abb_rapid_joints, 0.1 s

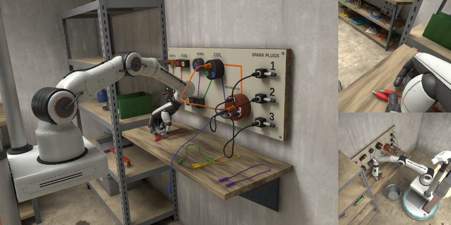R joints -18 68 52 6 94 -123, 614 312 774, -29 -16 -95, -29 95 -7, 7, tips 24 46 154, 25 88 157, 9 62 105, -14 57 94, -30 56 84. Torso joints 512. Base. Camera -118 -1049 1315, 49 83 -26, 85 -52 -7
MoveAbsJ [-18.4,67.7,52.4,6.1,94.2,-122.9], vmax, fine, tool0;
g_MoveTo 7.3;
Set_thumb [24.4,46.1,154.4];
Set_index [24.8,87.8,156.9];
Set_middle [9.2,61.6,104.6];
Set_ring [-14.1,57.4,93.7];
Set_little [-30.2,55.7,84.2];
Set_torso [512.0];
Set_base [0.0,0.0,0.0];

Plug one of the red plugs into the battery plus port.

MoveAbsJ [-18.4,68.0,52.7,6.4,93.5,-123.0], vmax, fine, tool0;
g_MoveTo 7.7;
Set_thumb [23.9,46.0,154.6];
Set_index [24.7,88.0,156.6];
Set_middle [9.1,61.9,104.9];
Set_ring [-14.2,57.4,93.9];
Set_little [-30.0,55.3,83.7];
